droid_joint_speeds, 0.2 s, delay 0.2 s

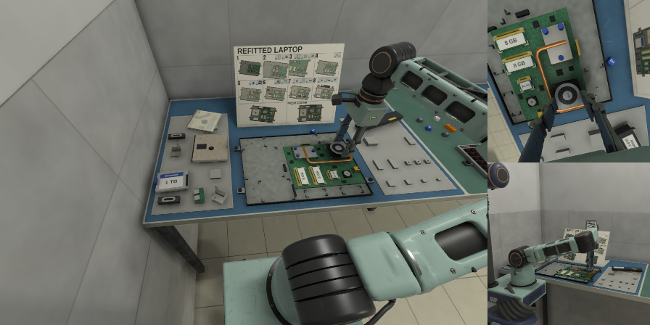R joints 87 74 99 104 -72 95 -70, 422 -257 903, -1 1 -100, 100 -1 -1, 55. Torso joints 269. Base. Head -6 52. Camera -5 127 1399, 61 -6 -79, -10 -99 0

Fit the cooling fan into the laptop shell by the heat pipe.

[-0.01, 0.01, -0.01, 0.00, -0.01, -0.01, 0.00, 0.67, 0.000, 0.000, 0.000, 0.00, 0.00, 0.00]
